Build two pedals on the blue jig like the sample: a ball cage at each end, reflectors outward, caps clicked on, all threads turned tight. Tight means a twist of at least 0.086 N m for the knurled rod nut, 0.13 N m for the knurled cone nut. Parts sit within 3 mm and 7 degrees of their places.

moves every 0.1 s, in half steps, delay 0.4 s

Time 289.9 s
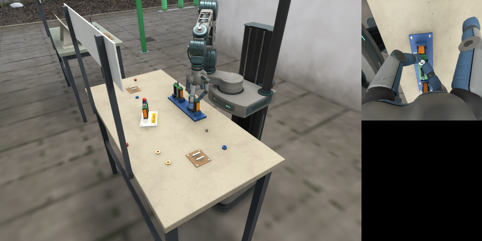C536 R515653514500600500407500537009t500486657i607500651m500514657r393500651e532559578

R500500500500498500500t500499500i502500499m500499500r499500499
R500498500500474500500t500498500m500502500
R500498500501434499500t500496500m500504500
R500500500501406499500
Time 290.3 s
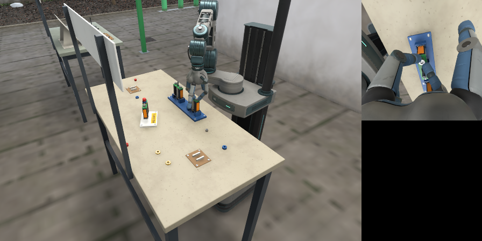C536 R515653514500600500409500541009t500486657i600500655m500514657r395500653e532559578

R500502500500398500500
R500500500500396500500t500498500i510500494m500502500r492500494
R500500500500396500500i513500491r491500494
R500500500500396500500i517500488
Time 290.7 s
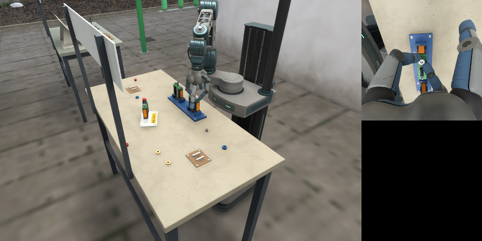C536 R515652514500600500402500519014t500483657i602500654m500516657r394500652e532559578

R500500500500396500500r489500491
R500500500500396500500i509500492
R500500500500396500500i505500495r491500493
R500500500500418500500i504500497
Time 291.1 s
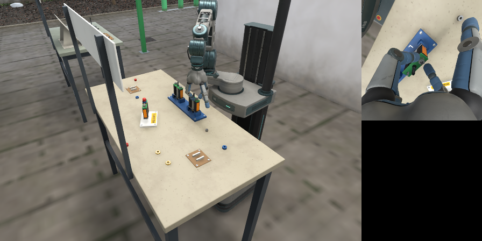C536 R515653514500600500416500445019t500481657i609500650m500519657r389500649e531559578

R501500499500460500500r497500497
hold
hold
hold
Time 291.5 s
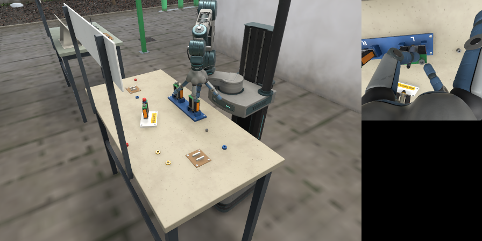C536 R515653514500600500487500401020t500480657i622500639m500520657r378500640e531559578

Rt500504500m500495500
hold
R500500500501502501500t500504500
R500500500500510500500t500505500m500495500
R500500500500544500500t500501500m500498500
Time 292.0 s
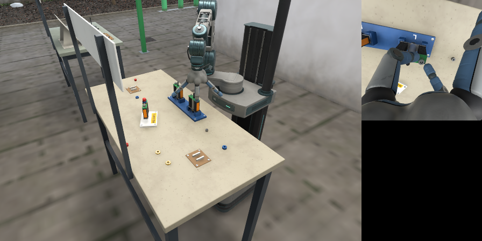C536 R515653514501600500496500400020t500480657i624500638m500520657r376500638e531559578

R499500501500582500500t500502499m500496498
R500500500500600500500t500505497i497500503m500491495r503500503
R500500500500604500500t500507496i493500506m500487493r507500506
R500500500500604500500t500507496i493500506m500488494r507500506
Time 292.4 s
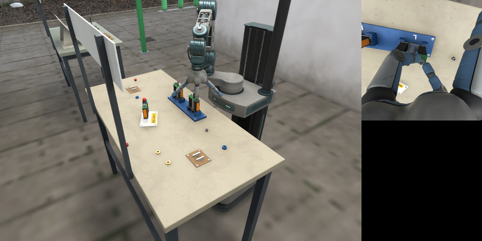C536 R515653514500600500493500400012t500484658i624500638m500515658r376500638e531559578

R500500500500604500500t500508496i493500506m500488494r507500506e508502500
R500500500500604500500i493500505r507500505
R501498501500604500500i493500505r507500505
R499500499500604500500t500507497i493500505r507500505
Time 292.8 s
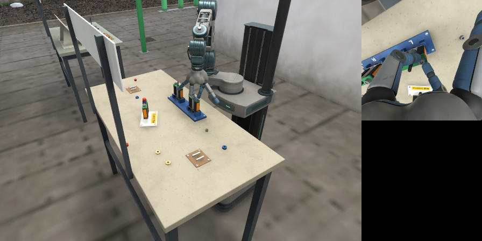C536 R515653514500600500432500427010t500485657i622500640m500514657r378500640e531559578

R500500500500596500500i493500505r507500505
R501500501497560500500i493500505r507500505
R500500500497522500500
R500500500500504500500i499500500r501500500
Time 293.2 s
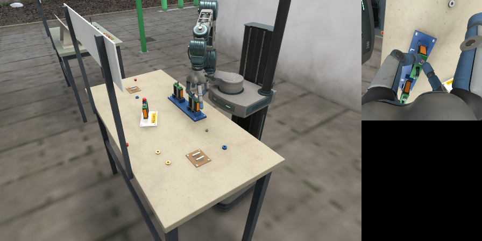C536 R515653514500600501400500505009t500486657i612500648m500514657r388500648e532559578

Ri503500498r497500498
Rt500505497i503500498m500491495
R500500500500498500500t500502499i501500500m500497498r499500500
Rt500499500i498500502m500501500r502500502
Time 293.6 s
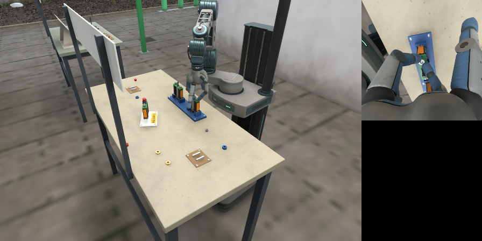C536 R515653514500600499409500541009t500486657i606500652m500514657r394500652e532559578

Rt500497500m500503500
Rt500495500m500505500
hold
Ri504500497r496500497
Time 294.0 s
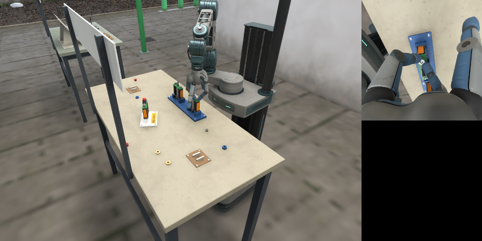C536 R515653514500600500409500541010t500485657i608500651m500514657r392500651e532559578

Ri511500492m500502500r489500492
Ri510500493r490500493
R500496500t500494501i513500490m500506500r487500490
R500482500i509500492r491500492
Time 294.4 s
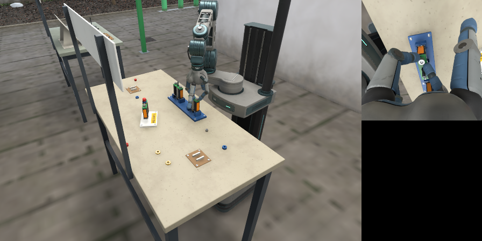C536 R515653514500600500409500541018t500481657i605500653m500518657r395500653e532559578

R500466500i508500493r492500493
R501454499
R502454493i503500497r497500497
R508478473500502500500
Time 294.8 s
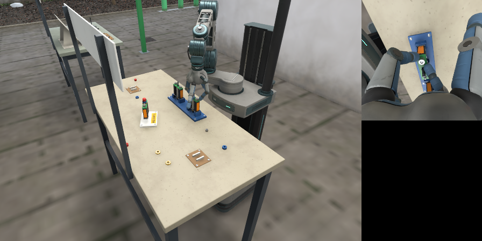C536 R515652514500600500409500541023t500479657i615500646m500521657r385500646e532559578

R516508451
R525538425500504500500
R533556410500506500500
R534566406500506500500
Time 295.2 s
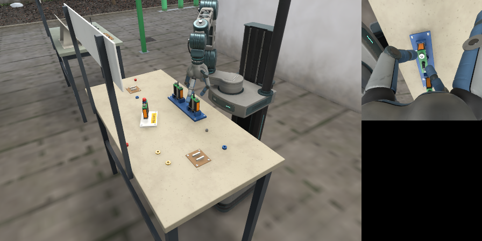C536 R515643513500600499409500541032t500474658i623500639m500526657r377500639e532559580

R533568410500506500500
R527564424497506500500
R521554441497504500500e504526432
R513540465
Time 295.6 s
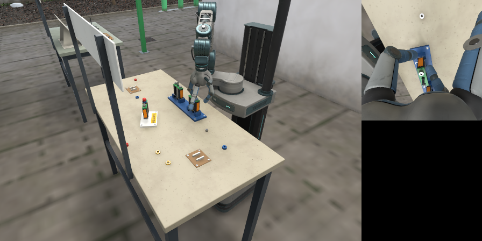C536 R520650499500600500410500543032t500474658i624500638m500526657r376500638e529560566

R507528482
R503516492
hold
hold
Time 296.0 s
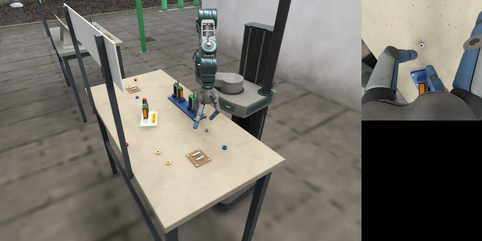C536 R526663482500600501412500547032t500474658i624500638m500526657r376500638e528564546

hold
R499514499
R500528500
R499544501
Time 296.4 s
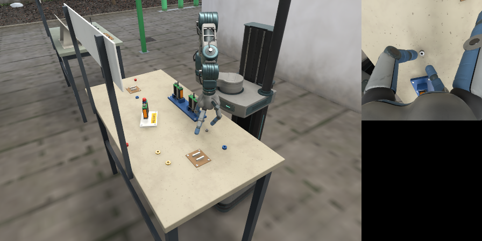C536 R527667480500600500412500547032t500474658i624500638m500526657r376500638e528566542

R500550503
R500544503
R500528500
R500514500
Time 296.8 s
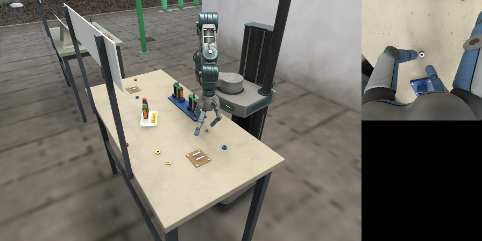C536 R527670480500600500412500547032t500474658i624500638m500526657r376500638e528567541

hold
hold
Rt500505500m500495500
hold
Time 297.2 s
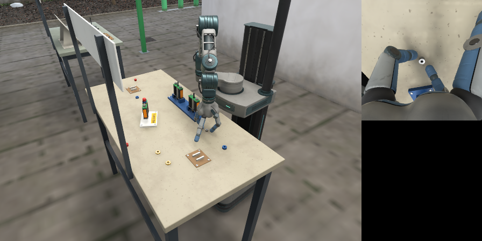C536 R527679480500600500412500547032t500474658i624500638m500526657r376500638e528569537

Rt500506500m500495500
Rt500506500m500495500
Rt500506500m500495500
Rt500506500m500495500
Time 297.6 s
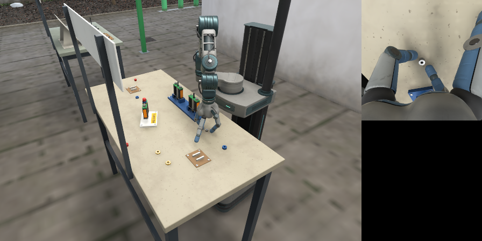C536 R527679480500600500412500547028t500476658i624500638m500524657r376500638e528569537

Rt500506500m500495500
Rt500506500m500495500
Rt500502498m500497498
Rt500504497i497500502m500493496r503500502
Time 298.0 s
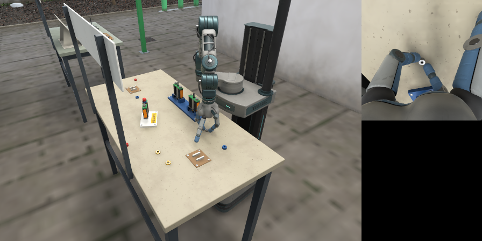C536 R527679480500600500412500547015t500484658i624500638m500518658r376500638e528569537

Ri495500505r505500505
Rt500506498i493500506m500492497r507500506
Rt500505498i493500505r507500505
Ri494500505r507500505
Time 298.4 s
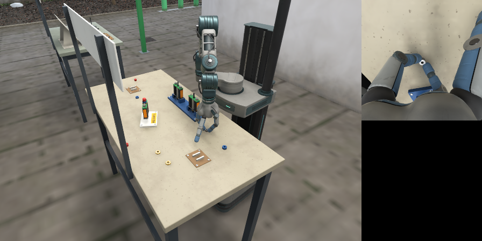C536 R527679480500600500412500547011t500486658i623500639m500516658r377500639e528569537

Ri494500504r506500505
R500498500i493500505r507500505
R500486500i496500502r507500504
R500468500i496500503r502500501
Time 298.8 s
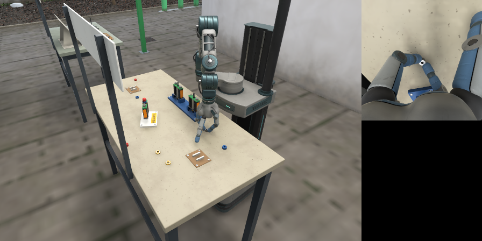C536 R527679480500600500412500547010t500487658i616500645m500516658r385500645e528569537

R500442500500496500500i497500502r502500501
R499422501500488500500
R496414510500468500500
R493416518500446500500
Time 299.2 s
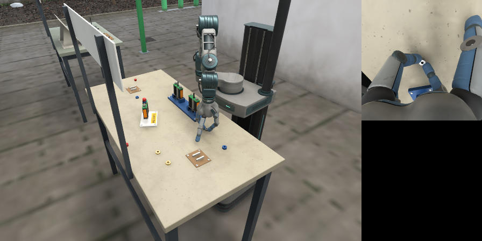C536 R527676480500600500412500547010t500487658i610500649m500516658r392500650e528568539

R487424527501432501500
R485434534503426500500
R482446542503424500500
R479456548500422500500
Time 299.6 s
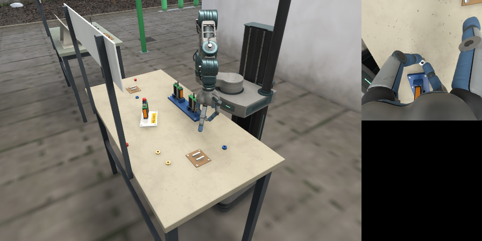C536 R526661482500600499405500531010t500487658i608500651m500516658r392500650e528564545

R477464551500422500500
R476470553501422501500
R476476556503422500500
R475482560503422500500
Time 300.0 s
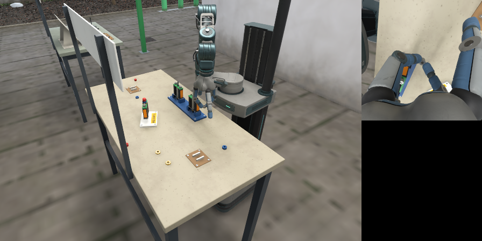C536 R523647489500600499403500476010t500487658i607500651m500516658r392500650e528561557

R472488563501422501500
R472492566500424500500
R472498566500432500500
R473504565501442501500
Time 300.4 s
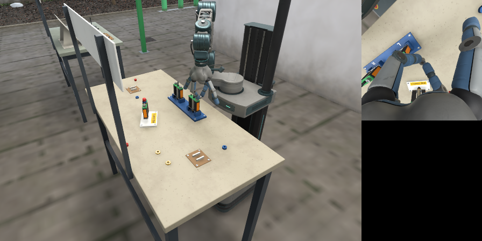C536 R518641502500600500432500427010t500487658i607500651m500516658r392500650e529559570

R476508559501458501500
R481512549503474500500
R485514534503488500500
R490514521
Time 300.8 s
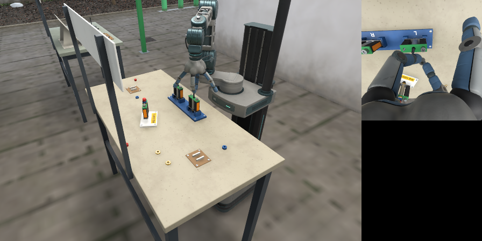C536 R511640518500600499484499401010t500487658i607500651m500516658r392500650e533559585

R496508510500500500500i499500500m500491496r501500501
hold
hold
hold
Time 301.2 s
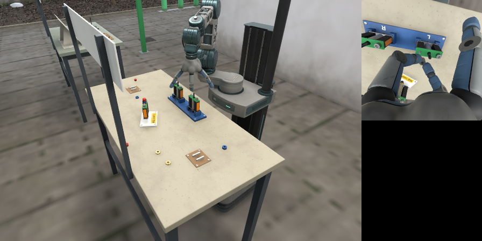C536 R508643525500600500496500400010t500487658i607500651m500516658r392500650e536559589

R500500500
R500506500
R499518501
R499526501
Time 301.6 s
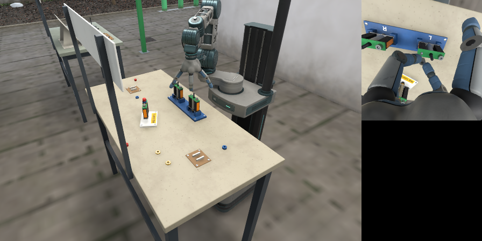C536 R508643526500600500496500400010t500487658i606500651m500516658r393500651e536559590

R499526501
R500524500
R500520500
R500516500
R500514500
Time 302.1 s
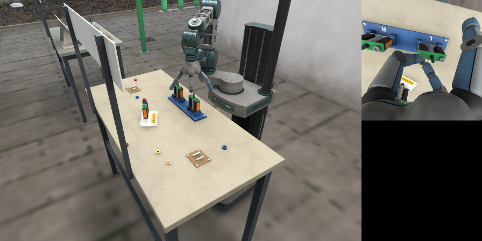C536 R508647526500600500496500400010t500487658i606500651m500516658r393500651e536559589

R500510500
R500504500
hold
hold
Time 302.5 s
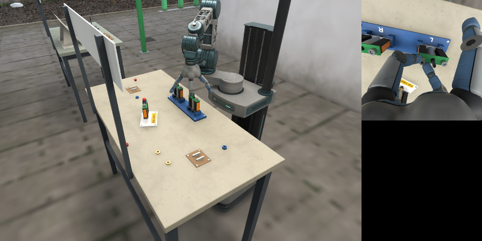C536 R507651526500600500496500400010t500487658i606500651m500516658r393500651e535559587

R500502500500544500500i499500501m500489494
R500502500500586500500t500506498i496500503m500488494r502500501
R500502500500604500500i494500503r503500502
R500502500500606500500t500507497i494500503r504500502
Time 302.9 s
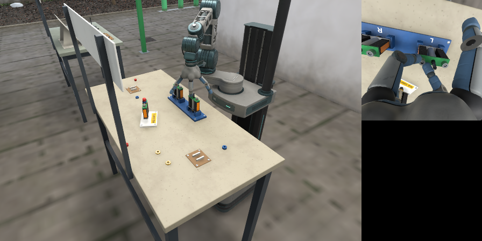C536 R508652526500600500496500400010t500487658i606500651m500515658r393500651e535559587

R500502500500606500500
R500502500500606500500i497500502r503500501
R500502500500606500500i497500501r504500502
R500502500499606499500
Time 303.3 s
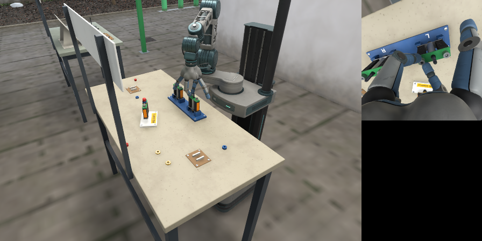C536 R508652526500600500440500420009t500486658i602500653m500515657r395500652e535559587

R500500500499606499500i498500501r504500502e507500496
R500500500500598500500
R501502501500562500500
hold
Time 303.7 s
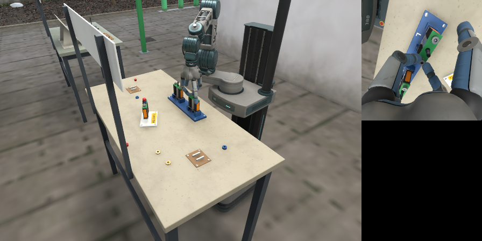C536 R508652526500600500401500485009t500486658i598500655m500515657r399500654e535559587

hold
hold
Rt500505498m500492496
R500500500500492500500t500502499m500497499
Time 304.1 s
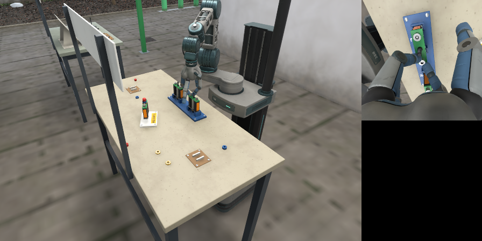C536 R508653526500600500409500541009t500486658i597500656m500515657r402500656e535559586

R500500500500456500500t500499500m500501500
R500502500500418500500t500497500m500503500
R500502500500398500500t500495500m500505500
R500500500500394500500t500494499i513500493m500506499r487500493
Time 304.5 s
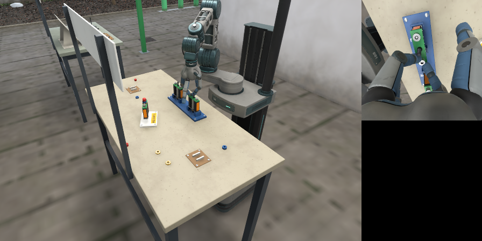C536 R508652526500600500408500540010t500486658i597500656m500515657r402500656e536559586

R500500500500396500500i517500490m500503499r485500491
R500500500500396500500t500498500i521500486m500501500r485500491
R500500500500396500500i514500490m500499500r488500491
R499500499500396500500t500501500i511500491r487500490
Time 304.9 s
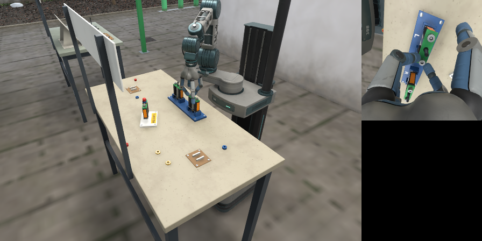C536 R508653526500600500402500481017t500482658i597500656m500519658r402500656e535559586

R500500500500396500500i507500495
R500500500501404501500i505500496
R500500500501440501500
R500500500500478500500
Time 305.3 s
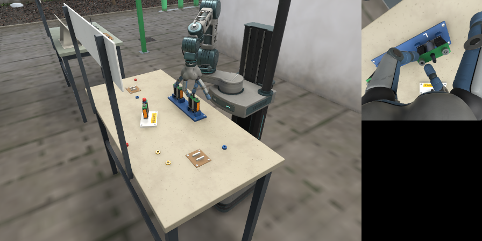C536 R508653526500600500443500418022t500479658i618500643m500521657r385500645e535559587

hold
hold
Rt500505500m500496500
R500500497
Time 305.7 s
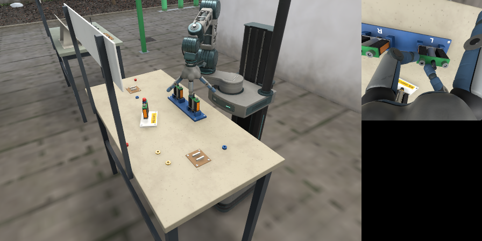C536 R508653526500600500496500400021t500480658i624500638m500520657r376500638e535559587

R499500499500502500500t500505500m500496500
R499500499500510500500t500505500m500495500
R500500500500544500500t500506500
R500500500500582500500t500502499m500498499
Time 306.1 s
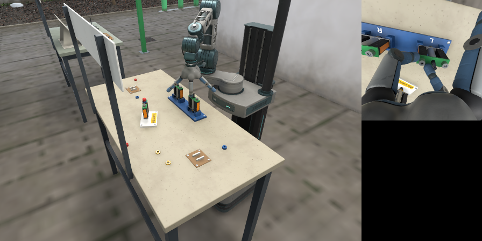C536 R508653526500600500496500400018t500482658i624500638m500519657r376500638e535559587

R500500500500600500500t500504497i499500501m500494496r501500501
R500500500500604500500t500507495i495500504m500489493r505500504
R500500500500604500500t500508495i493500506m500488493r507500506
R500500500500604500500i493500506m500488494r507500506
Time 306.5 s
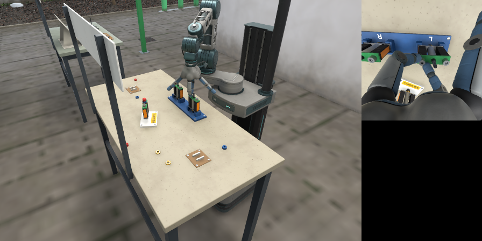C536 R508653526500600500465500406011t500486659i624500638m500516658r376500638e535559587

R500498500500604500500i493500505r507500505
R500498500500604500500i493500505r507500505
R500498500500604500500i493500505r507500505e507498496
R500498500500596500500i493500505r507500505
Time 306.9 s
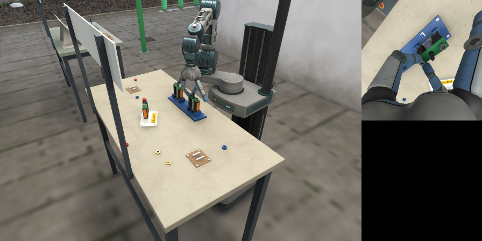C536 R508653526500600500414500449009t500487657i619500642m500515657r381500642e535559587

R501498501499560501500i493500505m500489495r507500505
R497500497499522499500i493500504r507500504
hold
R500498503500500500500
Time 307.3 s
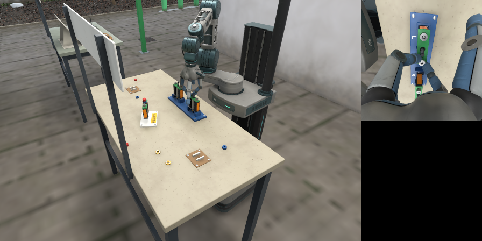C536 R508653526500600501405500532009t500486657i610500649m500515657r390500649e535559586

Ri496500502r504500502
Ri495500503m500489494r505500503
hold
hold
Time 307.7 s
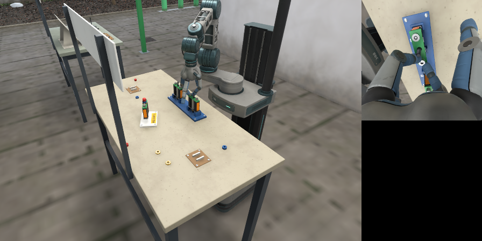C536 R508653526501600500409500541009t500486657i604500653m500515657r396500653e535559586

hold
hold
Ri501500499r499500499
hold
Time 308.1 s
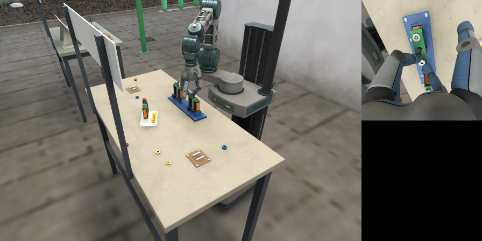C536 R508653526500600500409500541009t500486657i599500656m500515657r401500656e536559586

hold
Rt500504498i499500500m500494497r501500500
R500498500500492500500t500499500i499500501m500501500r501500501
R500498500500456500500t500498500m500502500
R500498500500418500500t500496500m500504500
R500498500500398500500
R500500500500396500500
R500500500500396500500t500498500i512500493r488500493
